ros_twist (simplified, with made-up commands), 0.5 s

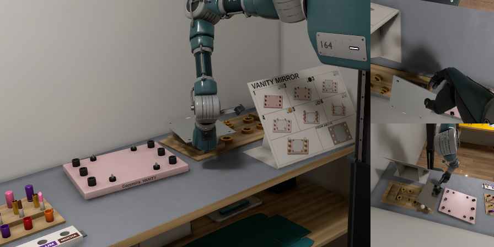R 115 -505 113, -47 -85 -23, 11 20 -97, 31, tips 15 24 125, 24 70 125, 6 70 125, -10 40 66, -21 39 60. Base. Camera 1013 718 677, -53 -79 -32, -82 57 -7

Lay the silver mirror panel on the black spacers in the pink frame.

twist: {linear: {x: -0.055, y: 0.014, z: -0.001}, angular: {x: -0.21, y: 0.07, z: 0.41}}
gripper: {position: 0.032}
thumb: {thumb_x: 0.000, thumb_y: 0.000, thumb_z: 0.000}
index: {index_x: 0.000, index_y: 0.000, index_z: 0.000}
middle: {middle_x: 0.000, middle_y: 0.000, middle_z: 0.000}
ring: {ring_x: 0.000, ring_y: 0.000, ring_z: 0.000}
little: {little_x: 0.000, little_y: 0.000, little_z: 0.000}
cmd_vel: {linear: {x: 0.000, y: 0.000}, angular: {z: 0.000}}
